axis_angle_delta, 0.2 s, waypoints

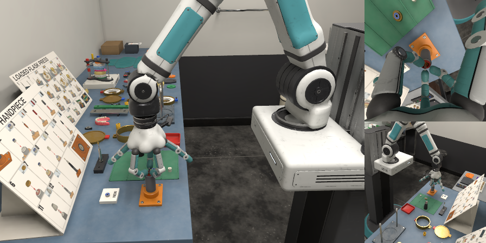R 481 67 84, 0 0 -100, -1 100 0, 18, tips 0 -16 132, 112 -36 129, 10 14 132, -10 13 132, -112 -37 130. Base. Camera 392 720 558, -1 -90 -44, -100 1 -1

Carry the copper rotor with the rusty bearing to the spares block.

position: 0.0 0.0 0.0; gripper: 1.5; thumb: 0.0 0.2 -0.1; index: 0.0 0.0 0.1; middle: -0.1 -0.1 0.0; ring: 0.1 -0.1 0.0; little: 0.0 0.0 0.0
base: 0.0 0.0 0.0
